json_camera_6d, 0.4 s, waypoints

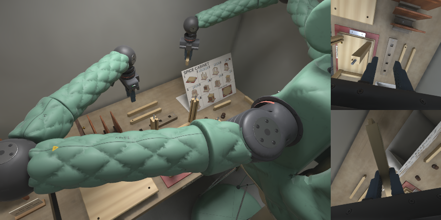R 141 -328 1220, 0 64 77, 99 13 -11, 17. L -157 -62 898, -1 67 74, -53 -63 57, 34. Base. Camera 998, 1 -67 -74
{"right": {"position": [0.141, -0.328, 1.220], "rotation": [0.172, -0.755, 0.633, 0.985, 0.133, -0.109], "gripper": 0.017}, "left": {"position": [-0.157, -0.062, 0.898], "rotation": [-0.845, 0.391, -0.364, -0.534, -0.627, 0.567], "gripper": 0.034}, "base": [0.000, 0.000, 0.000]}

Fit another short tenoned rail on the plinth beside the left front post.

{"right": {"position": [0.122, -0.246, 1.097], "rotation": [-0.224, -0.758, 0.613, 0.974, -0.159, 0.160], "gripper": 0.000}, "left": {"position": [-0.157, -0.062, 0.898], "rotation": [-0.845, 0.392, -0.363, -0.534, -0.627, 0.567], "gripper": 0.034}, "base": [0.000, 0.000, 0.000]}
